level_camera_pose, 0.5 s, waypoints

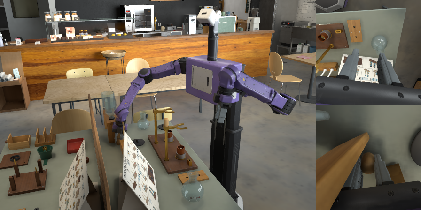R -281 884 1650, -16 99 0, 99 16 2, 27. L 278 528 1192, -15 99 -1, 4 0 -100, 40. Base. Camera 917, -1 36 93, 100 2 0
R430721663484599500599516502027 L570632548485599499504500400040 B500500500

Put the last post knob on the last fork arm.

R431713663485599500599515508000
